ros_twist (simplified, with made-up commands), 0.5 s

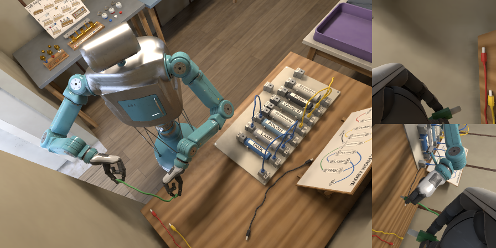R 501 -76 326, 78 19 -59, -24 97 -2, 2, tips 15 35 124, 16 60 125, 6 45 63. L 560 124 181, 76 7 -65, -23 96 -17, 4, tips 15 -32 123, 17 -57 125, 7 -45 64. Base. Camera 751 349 1147, -48 -13 -87, 9 98 -20

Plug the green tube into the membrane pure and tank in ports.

right_twist: {linear: {x: 0.020, y: -0.049, z: 0.011}, angular: {x: 0.06, y: -0.18, z: -0.12}}
right_gripper: {position: 0.000}
right_thumb: {thumb_x: 0.000, thumb_y: 0.000, thumb_z: 0.000}
right_index: {index_x: 0.000, index_y: 0.000, index_z: 0.000}
right_middle: {middle_x: 0.000, middle_y: 0.000, middle_z: 0.000}
left_twist: {linear: {x: -0.020, y: -0.030, z: 0.193}, angular: {x: 0.23, y: -0.24, z: -0.50}}
left_gripper: {position: 0.000}
left_thumb: {thumb_x: 0.000, thumb_y: 0.000, thumb_z: 0.000}
left_index: {index_x: 0.000, index_y: 0.000, index_z: 0.000}
left_middle: {middle_x: 0.000, middle_y: 0.000, middle_z: 0.000}
cmd_vel: {linear: {x: 0.000, y: 0.000}, angular: {z: 0.000}}
